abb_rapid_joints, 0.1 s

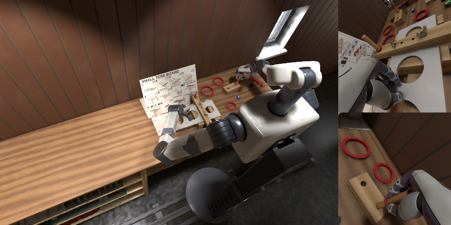R joints 30 44 -30 59 77 -49 -45, 602 -420 119, 0 0 -100, 87 50 0, 7, tips 15 35 124, 24 57 125, 6 58 125, -9 41 58, -21 40 53. L joints 19 35 -46 90 61 -42 -35, 481 111 80, 6 -9 -99, -50 86 -11, 14, tips 15 -32 124, 21 -61 126, 4 -61 125, -13 -62 122, -27 -64 109. Torso joints 900. Base. Camera -200 616 1362, 48 -27 -84, -40 -91 6
T_ROB_R: MoveAbsJ [30.2,43.9,-29.9,59.1,77.3,-49.3,-44.5], vmax, fine, tool0;
T_ROB_R: g_MoveTo 7.3;
T_ROB_R: Set_thumb [15.2,35.2,124.0];
T_ROB_R: Set_index [24.4,56.6,125.1];
T_ROB_R: Set_middle [6.2,58.3,125.0];
T_ROB_R: Set_ring [-9.5,40.5,58.0];
T_ROB_R: Set_little [-21.2,39.7,53.0];
T_ROB_L: MoveAbsJ [18.7,34.5,-46.3,90.0,60.9,-41.9,-35.0], vmax, fine, tool0;
T_ROB_L: g_MoveTo 13.5;
T_ROB_L: Set_thumb [15.3,-32.4,124.3];
T_ROB_L: Set_index [21.1,-60.9,125.9];
T_ROB_L: Set_middle [4.4,-61.0,125.1];
T_ROB_L: Set_ring [-12.7,-61.8,121.9];
T_ROB_L: Set_little [-27.2,-63.9,109.4];
Set_torso [899.6];
Set_base [0.0,0.0,0.0];

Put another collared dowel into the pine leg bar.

T_ROB_R: MoveAbsJ [30.4,45.8,-29.8,62.8,76.4,-51.1,-41.1], vmax, fine, tool0;
T_ROB_R: g_MoveTo 0.0;
T_ROB_R: Set_thumb [16.8,48.6,119.7];
T_ROB_R: Set_index [22.8,50.5,122.8];
T_ROB_R: Set_middle [5.9,52.3,122.3];
T_ROB_R: Set_ring [-9.5,41.3,56.4];
T_ROB_R: Set_little [-21.0,40.3,52.2];
T_ROB_L: MoveAbsJ [18.5,34.2,-46.6,88.6,61.8,-41.1,-36.6], vmax, fine, tool0;
T_ROB_L: g_MoveTo 20.2;
T_ROB_L: Set_thumb [13.5,-25.6,125.9];
T_ROB_L: Set_index [21.1,-61.1,125.3];
T_ROB_L: Set_middle [4.4,-60.8,124.4];
T_ROB_L: Set_little [-27.0,-63.8,109.4];
Set_base [0.0,-0.1,0.0];
